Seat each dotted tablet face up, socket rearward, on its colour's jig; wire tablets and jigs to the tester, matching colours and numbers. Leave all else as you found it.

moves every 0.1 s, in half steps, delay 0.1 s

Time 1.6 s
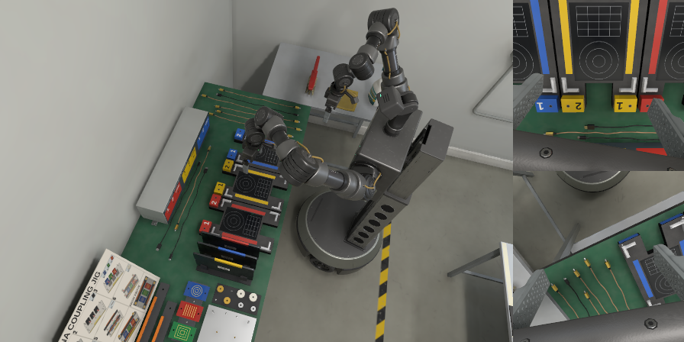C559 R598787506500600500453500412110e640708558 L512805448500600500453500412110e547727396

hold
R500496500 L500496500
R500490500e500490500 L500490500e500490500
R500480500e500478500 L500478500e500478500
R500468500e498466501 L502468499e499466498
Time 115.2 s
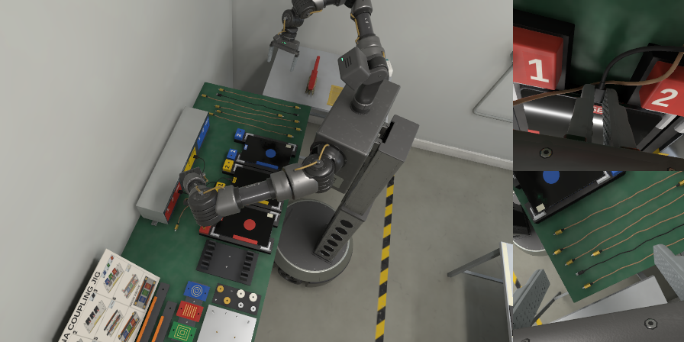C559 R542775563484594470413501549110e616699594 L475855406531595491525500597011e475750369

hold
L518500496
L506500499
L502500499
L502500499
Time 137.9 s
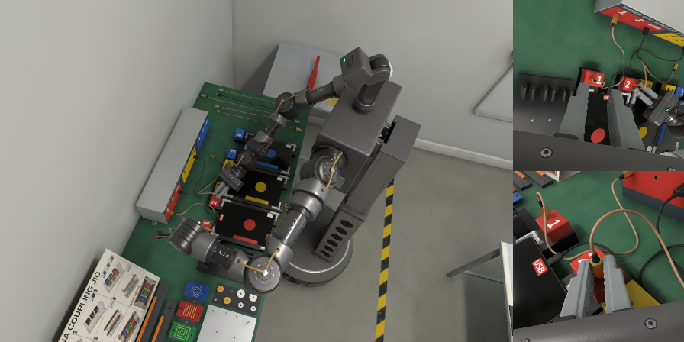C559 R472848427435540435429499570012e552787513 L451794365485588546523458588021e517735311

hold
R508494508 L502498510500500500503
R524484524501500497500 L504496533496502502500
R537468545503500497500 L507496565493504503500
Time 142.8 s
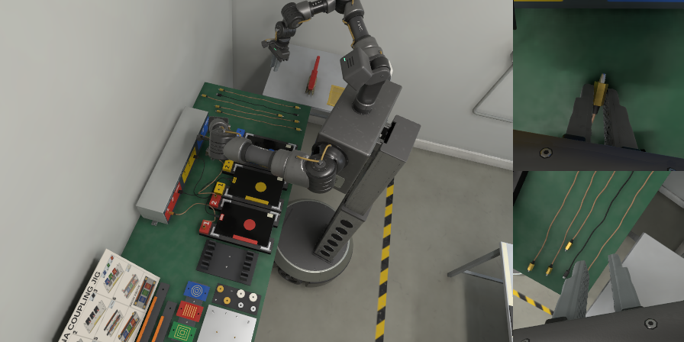C559 R537795580485598492449500586022e605706594 L465861489484598508547500588012e483755435

L490408474506496499500
L486396454508494499500
L476400427513492499500
L472416407516492497500
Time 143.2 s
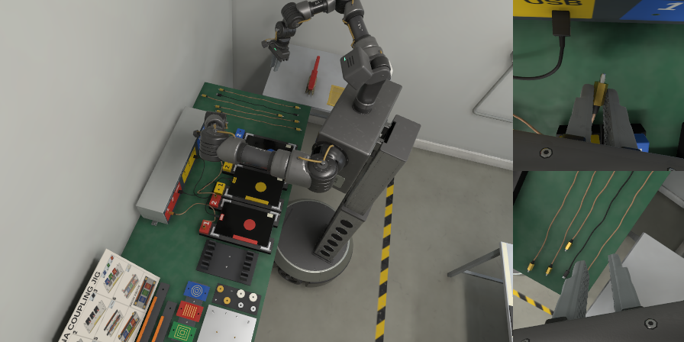C559 R537795581485598491449500586022e605706594 L463843483484598512545496589012e476742425

L465436391518490496500
Re500502500 L461452384518490496500e483468339
L460470380520488496500e496484338
L459482378520488496500e512494339
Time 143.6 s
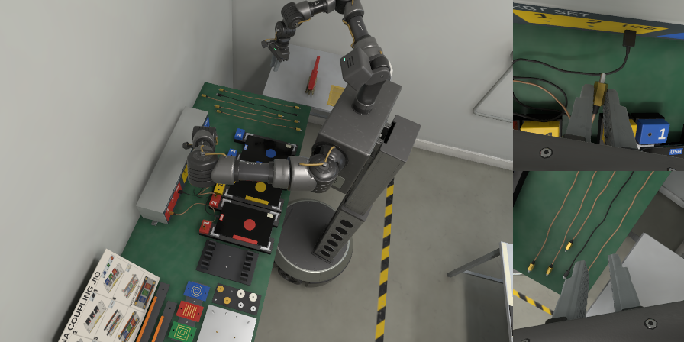C559 R537795580485598491449500586022e605706594 L455831460484596524538484591012e470733395

L456496377520490496500e524506343
L453508381520490496500e537516357
L452526383522488495500e540526377
L450542389520488496500
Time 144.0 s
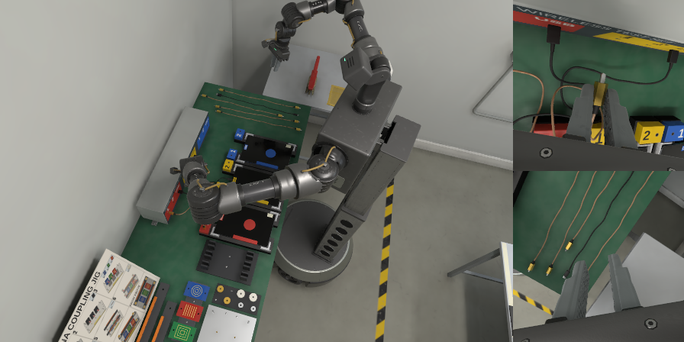C559 R537795580485598491449500586022e605706594 L447830436485592536530470590012e475734364

L452564407517492495500
L453578429514494496500
L455570459508496499500
L460550485504496500500
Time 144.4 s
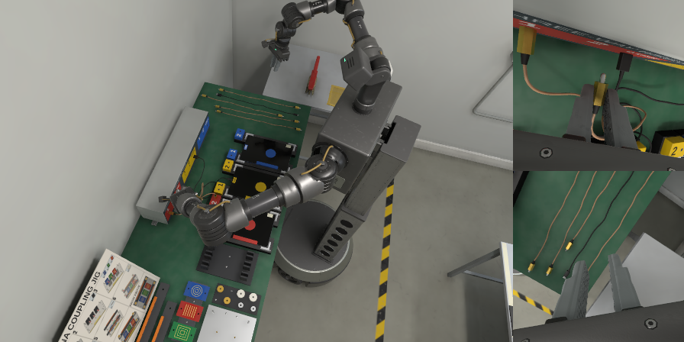C559 R537795580485598492450499586022e605706594 L437844418486588545524458588012e481742350

L474524501
hold
hold
hold
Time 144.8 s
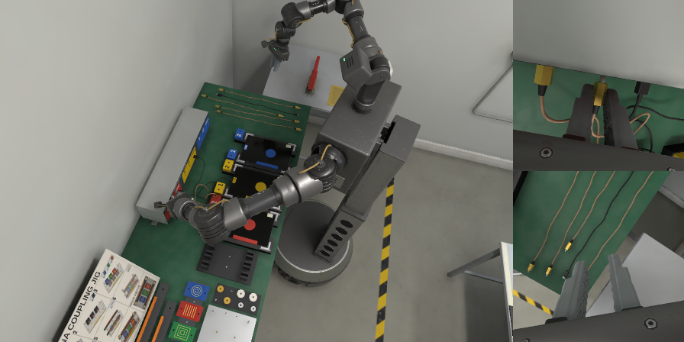C559 R537795581485598492449500586022e605706594 L433848417485587546523457588012e480747353

hold
L495500502
L491500504
L487498506
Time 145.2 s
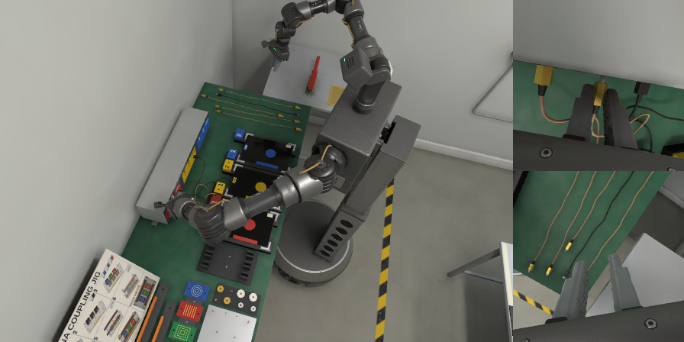C559 R537795580485598492449499586022e605706594 L432848417485587546523457588012e480747353

L486498504
L480498504
L473500508
L471500509
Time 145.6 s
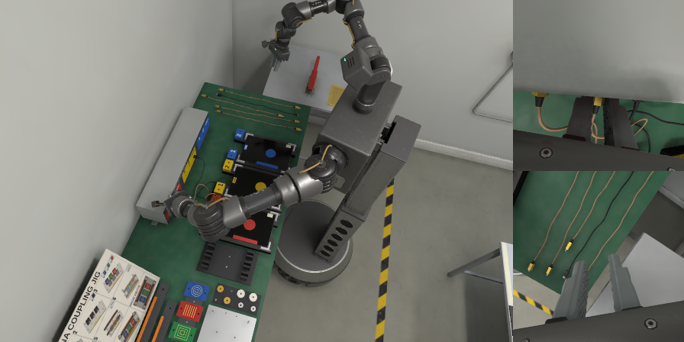C559 R537795580484598492449499586022e605706594 L430848418486588546523457587012e479747356

R496500502499500498500 L470500507
hold
R494502501 L476500504500498504500
L486500502
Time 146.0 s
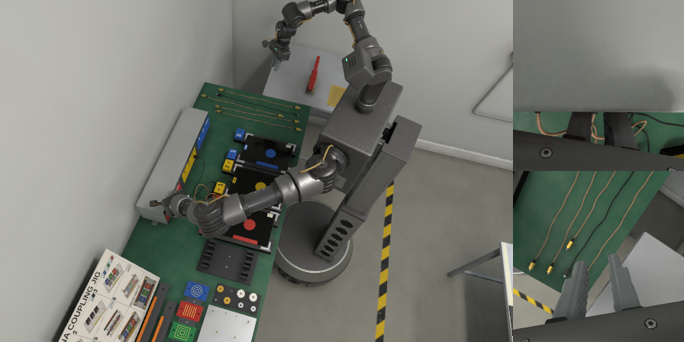C559 R538794580485598491449500586022e605706594 L429848418488588546523457587012e478748358

L494500501
L496500502
L496498502
L496498502
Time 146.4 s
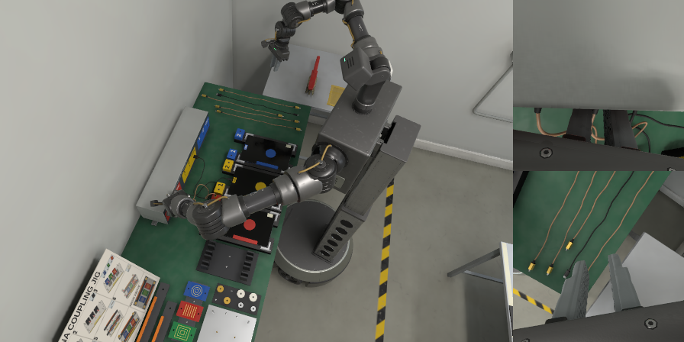C559 R537795580485599491450500586022e605706594 L429848418486588546523458588012e478747357

hold
hold
R500500500 L500500500500500500500
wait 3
L500500500500500500510
hold
hold
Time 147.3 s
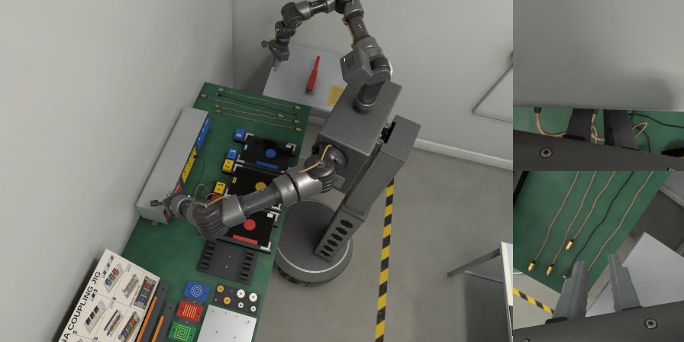C559 R537795580485599491450500586022e605706594 L429848418486588546523458588012e478747357

hold
L502490495
L503468483501500502500
L507438471
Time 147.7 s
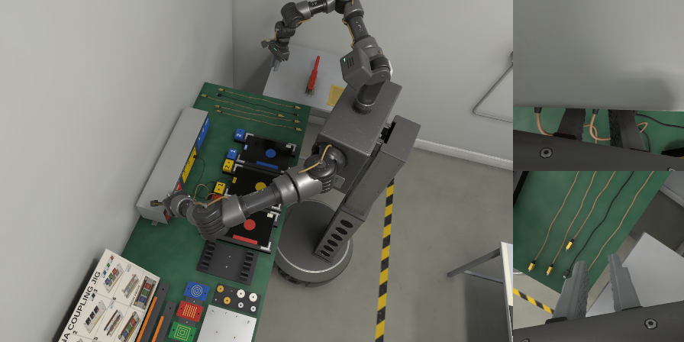C559 R537795580485599491450500586022e605706594 L429848418486588546523458588022e479747356

L513406461
L519390450
L526388436
L532398424
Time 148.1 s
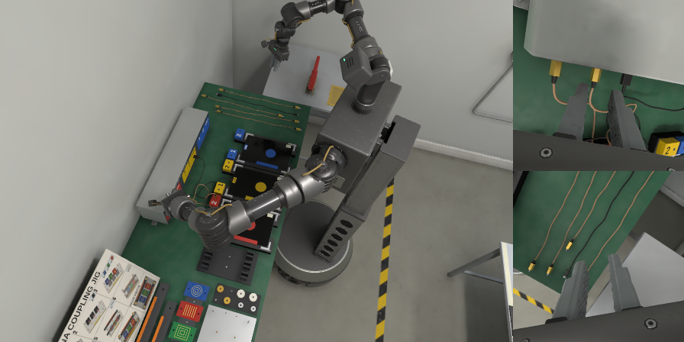C559 R537795580485599491449500586022e605706594 L431831410485587546523458588022e484737344

L535404412
L539414406
L542422398
L545428395
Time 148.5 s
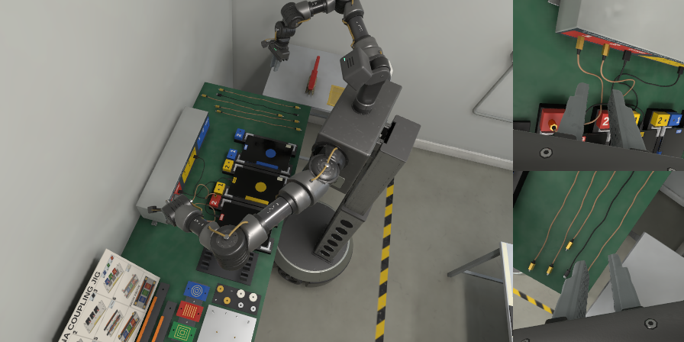C559 R537795580485599491449500586022e605706594 L438811394485587546523458588022e497731327

L547436394
L543442400
L535456417
L524472441
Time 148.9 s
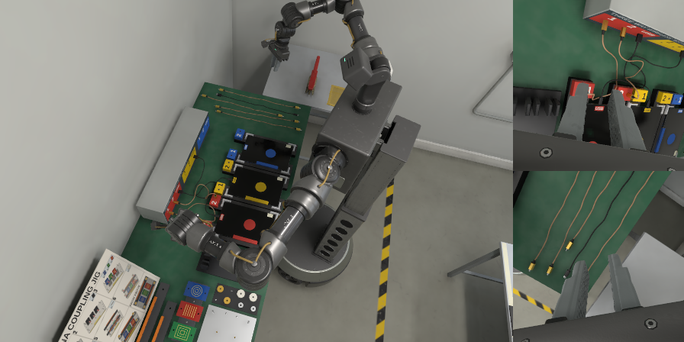C559 R537795580485599491449500586022e605706594 L447798373484587546523458588022e513733313

L513488470
L502498490499500498500
L500500500
hold
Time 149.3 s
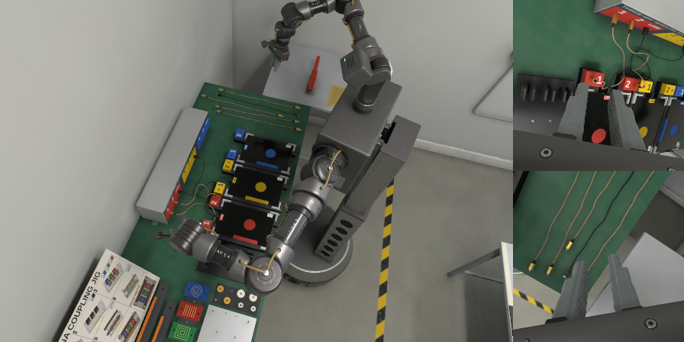C559 R537795580485599491450500586022e605706594 L451794365485587546523458588022e518735311

hold
B500500506
B500500518
B500500534
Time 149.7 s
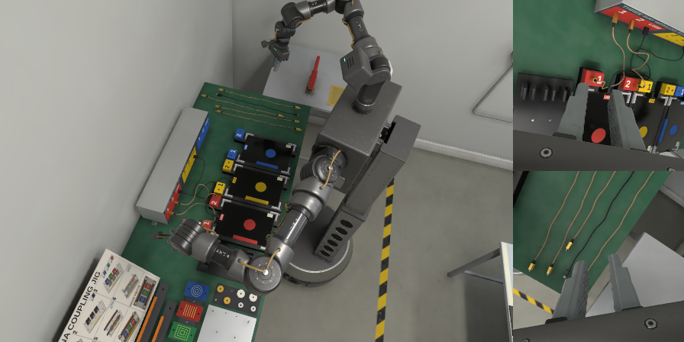C559 R537795580485599491449500586022e605706594 L451794365485588546523458588022e518735310

R497500497 L499502494 B500500548
L501502493 B500500559
R498498495 B500500569
L503500497 B500500574
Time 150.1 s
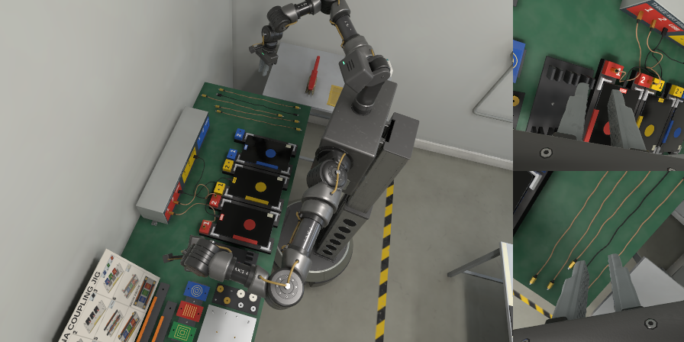C559 R519795570486598489439500579022e585706592 L462794345480588544512458590022e535735300

B500500576
B500500575
B500500571
B500500563
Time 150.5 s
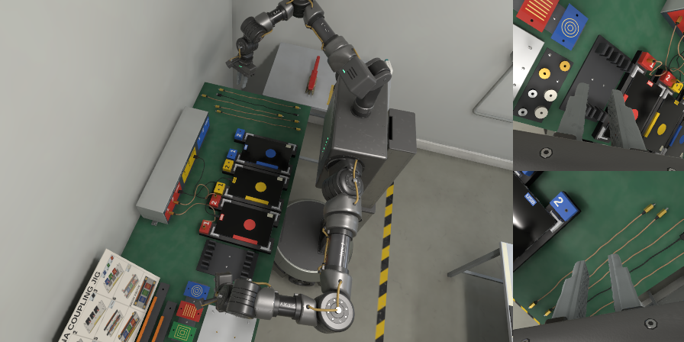C559 R494795546489599487423500564022e554706582 L486794314471588538492458590022e568735286

B500500552
L499498503 B500500539
R502500504 L497498503 B500500523
hold
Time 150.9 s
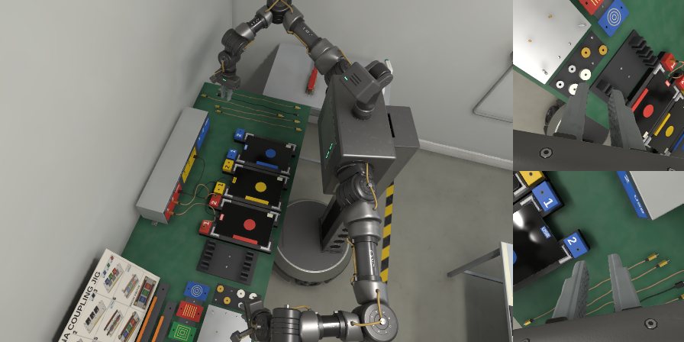C559 R479795526491599485414500551022e532706571 L508794296465587534478458588022e592735281

R501502506 L496498506
hold
R501500502
hold
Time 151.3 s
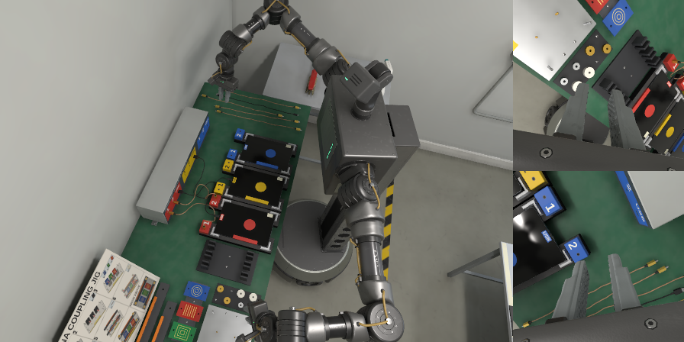C559 R478795525491599485414500550022e530706571 L509794295465588533477458588022e594735281

hold
hold
hold
R526514504499510492500
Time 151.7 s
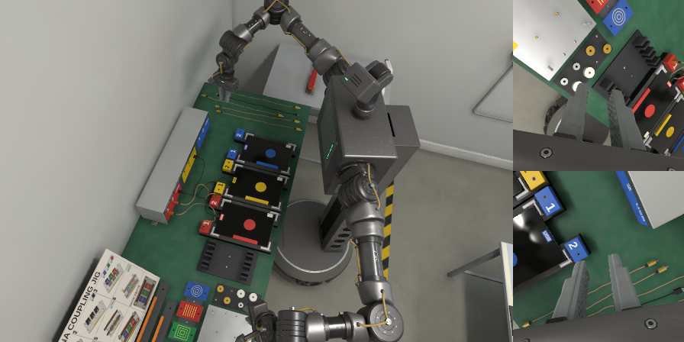C559 R478795525491599485414500550022e530706571 L509794295465588533477458588022e594735281

R556528508499520483500
R591544512499532474500
R611554514500540470500
R623562515502544464500e523536531
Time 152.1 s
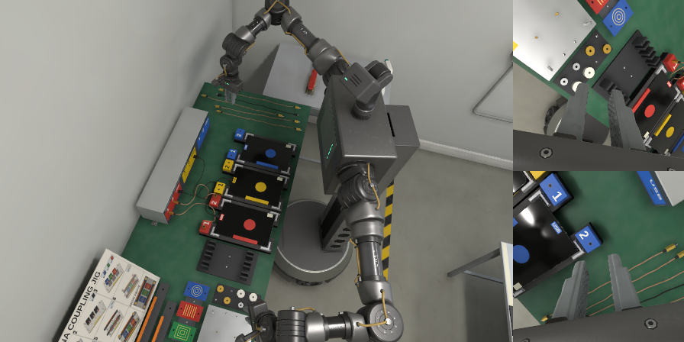C559 R488800526500599485421509561022e532709574 L509794295465588533477458588022e594735281

R626564516503544463500
R623562515506542464500e525556531
R625564515507542466500
R623562515510540467500
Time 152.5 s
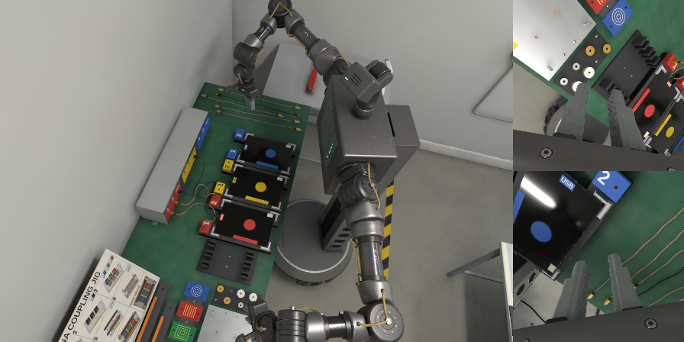C559 R513813530519597485447523582022e538718580 L509794295465588533477458588022e594734281

R624562517511538466500
R621564516513538466500
R620566514516538467500e523560516
R618568515518536466500
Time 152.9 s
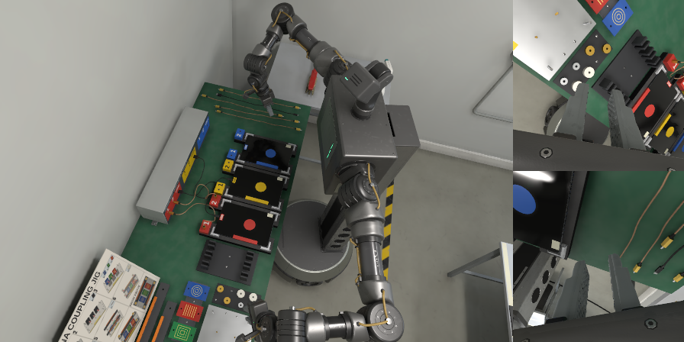C559 R538826533537592484478525594022e543730586 L509794295465588533477458588022e594735281

R616566514520534467500e518566507
R614570515522534466500e519572504
R607570514523534468500e515568500
R584564513520526476500e508558494
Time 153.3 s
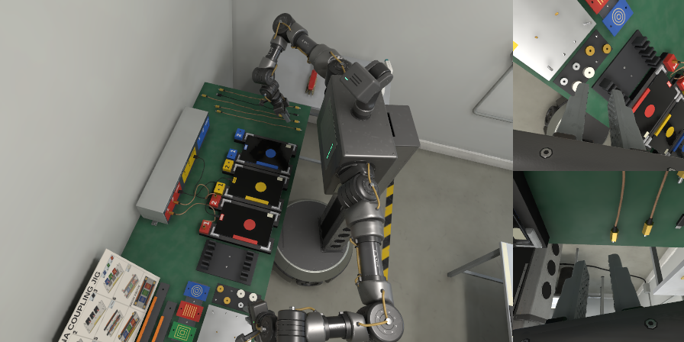C559 R562840536554583485508513599022e547743587 L509794295465588533477458588022e594734281

R558554507512516484500e511550495
R529532502507508490500e510534498
Re506516499
hold
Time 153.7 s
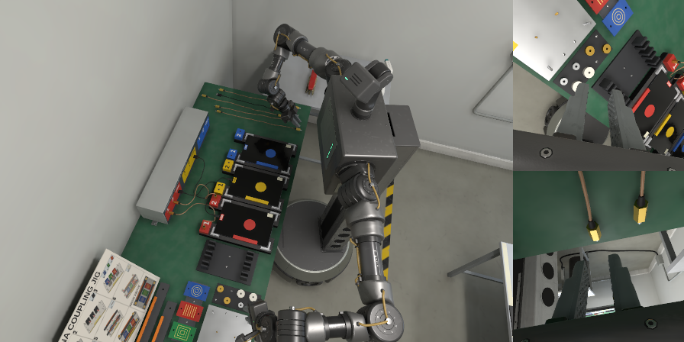C559 R576851538563576485522500597022e549754586 L509794295465588533477458588022e594734281

hold
hold
R501522502501502502500
R503542501
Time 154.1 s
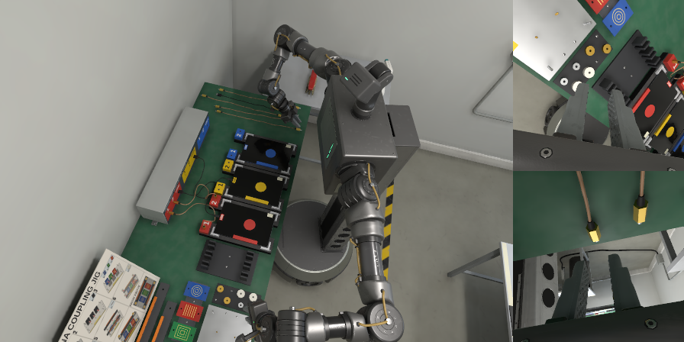C559 R575851538563576485522500597022e549754586 L509794295465588533477458588022e594734281

R503550501
R499544498498500501500
R500526500
R500510500
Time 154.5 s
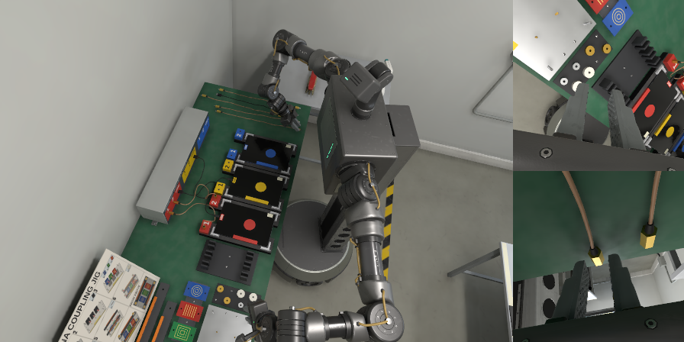C559 R576860538563576485523500597022e548760584 L509794295465588533477458588022e594734281

hold
R500500500500500500478
hold
hold
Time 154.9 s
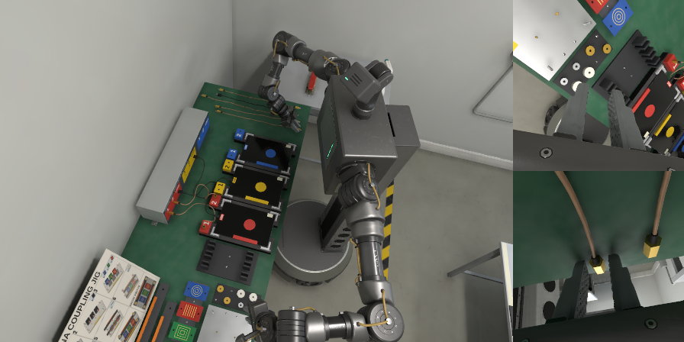C559 R576861538563577485523500597022e548760584 L509794295465588533477458588022e594734281

hold
hold
hold
hold
hold
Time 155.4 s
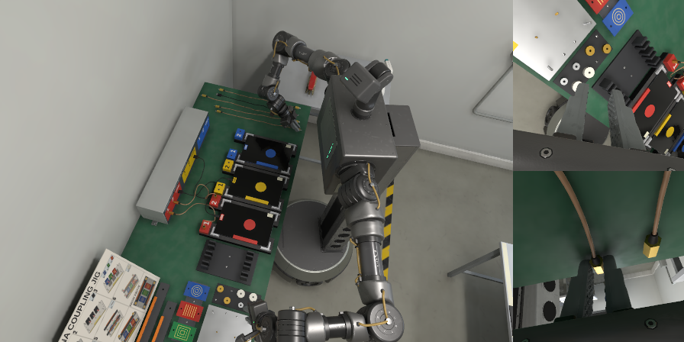C559 R576861538563577485523500597012e548760584 L509794295465588533477458588022e594734281

R491474500499504503500
R477448502497508503500
R447424504493516510500e532432536
R424412506488524512500
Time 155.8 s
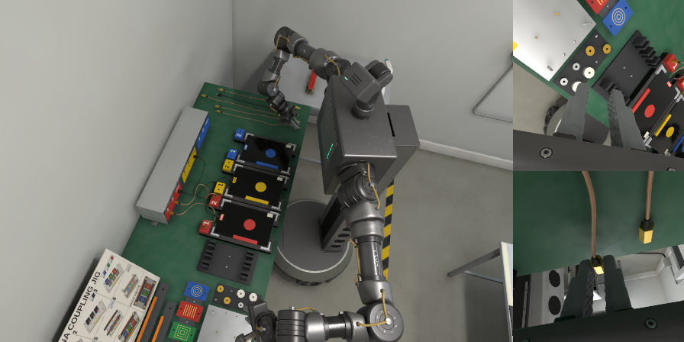C559 R573854538560578481527502596012e550757586 L509794295465588533477458588022e594734281

R411404507485530515500
R407402507485530515500
R405400507485530515500
R403398508485530515500
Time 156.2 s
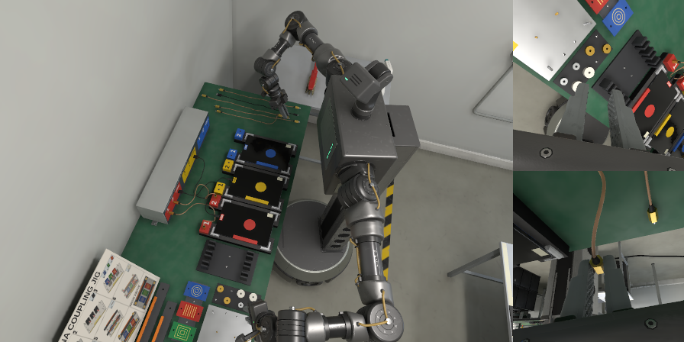C559 R554835539546581463545515588012e561743594 L509794295465588533477458588022e594735281

R403400508485532515500
R402402506485532515500
R400398507486532517500
R401398509486530517500
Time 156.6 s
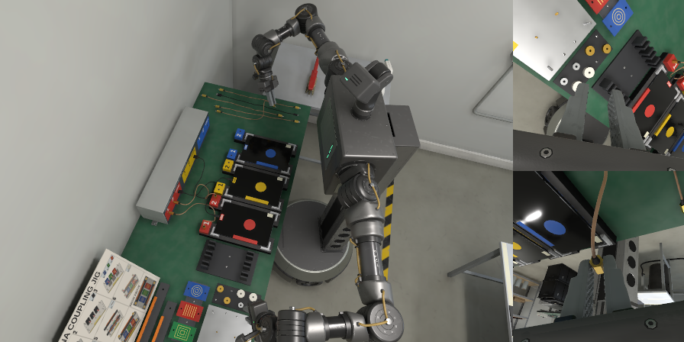C559 R535814541526580447560529574012e570736598 L509794295465588533477458588022e594735281

R401398509485530515500
R400398507485530515500
R400400507486530517500
R401400509486532517500
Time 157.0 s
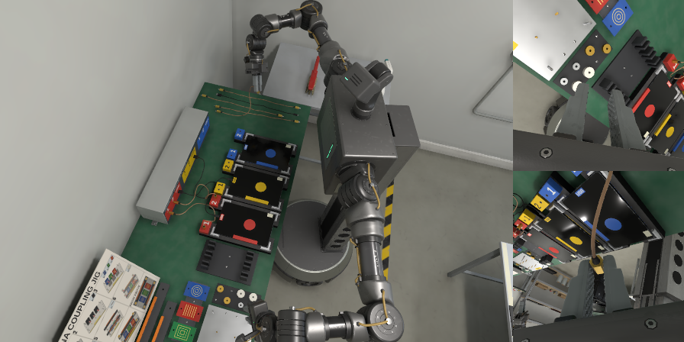C559 R515793542505576436570543557012e573732598 L509794295465588533477458588022e594735281

R402398511486532517500e499476498
R401398509486530517500e490476498
R401396509484530518500
R403400508486530517500
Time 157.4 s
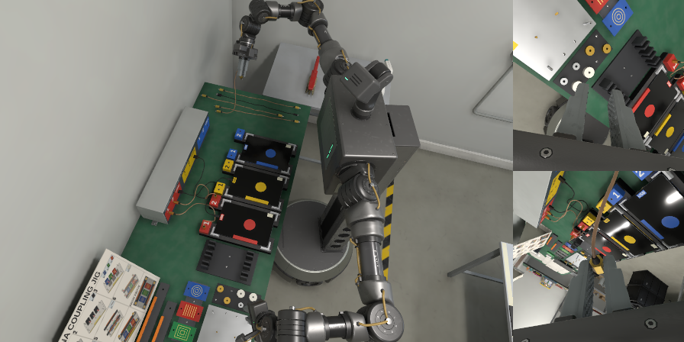C559 R495773544482569430574557536012e572727598 L509794295464588533477458588022e594735281

R402398511486532517500
R405400503486530517500
R421414476487526515500
R441436445491520510500
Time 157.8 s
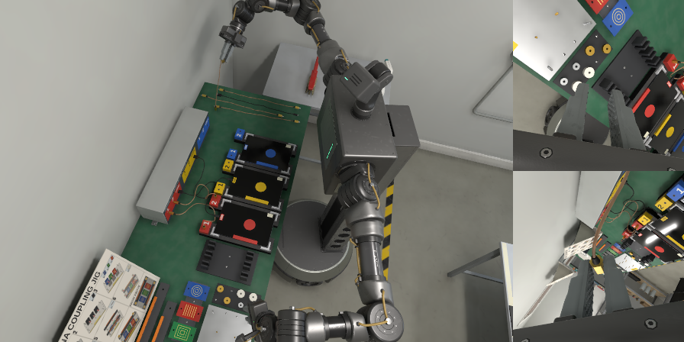C559 R475752545459558429572568514012e567725597 L509794295465588533477458588022e594734281

R467464421494512507500
R486484410
R501496408
R503500409e473492488
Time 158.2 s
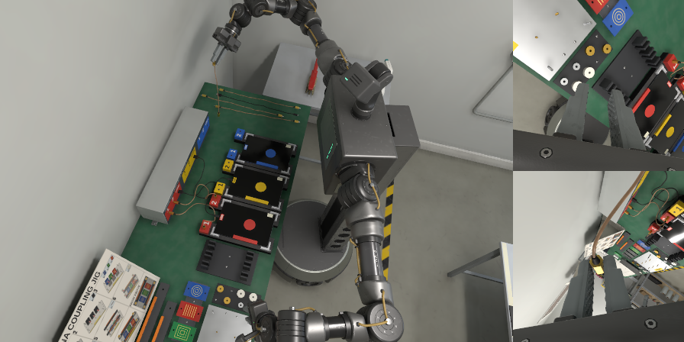C559 R469745529452554431570571507012e562724595 L509794295465588533477458588022e594735281

R503500409e470488487
R501500410
R502500407
R502502407
